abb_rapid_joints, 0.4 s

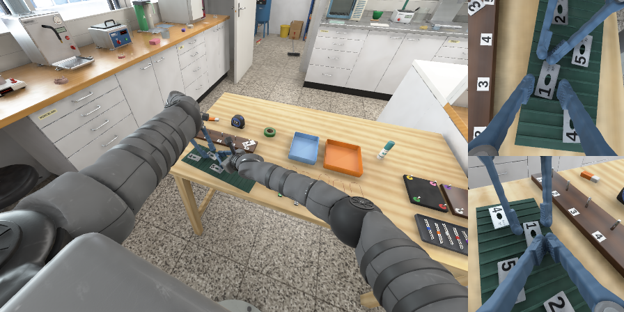R joints 65 -15 -101 48 45 -15 -155, 609 344 25, 44 75 -49, 90 -38 22, 0. L joints 82 8 116 42 -48 -115 71, 609 402 23, -5 -52 -85, -100 9 0, 38. Camera 93 34 628, 64 29 -71, 42 -91 0
T_ROB_R: MoveAbsJ [65.1,-14.6,-101.2,47.9,44.7,-14.6,-154.6], vmax, fine, tool0;
T_ROB_R: g_MoveTo 0.0;
T_ROB_L: MoveAbsJ [82.5,7.6,116.2,42.4,-47.9,-115.2,70.8], vmax, fine, tool0;
T_ROB_L: g_MoveTo 37.8;

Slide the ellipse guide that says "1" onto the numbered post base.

T_ROB_R: MoveAbsJ [67.2,-17.9,-107.1,43.7,44.6,-11.2,-149.5], vmax, fine, tool0;
T_ROB_R: g_MoveTo 0.4;
T_ROB_L: MoveAbsJ [82.2,7.5,116.4,42.4,-47.8,-115.1,70.8], vmax, fine, tool0;
T_ROB_L: g_MoveTo 38.2;
